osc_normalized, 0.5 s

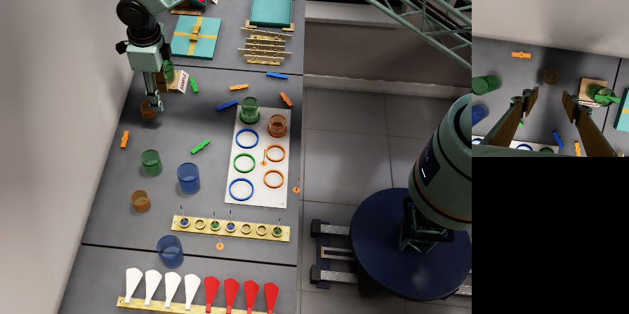R 981 -97 922, -2 0 -100, 0 -100 0, 67. Base. Camera 650 799 1979, 5 -55 -84, -99 -10 0

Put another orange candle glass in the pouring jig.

[0.221, 0.014, -0.049, 0.000, 0.000, 0.000, 0.24, 0.000, 0.000, 0.000]
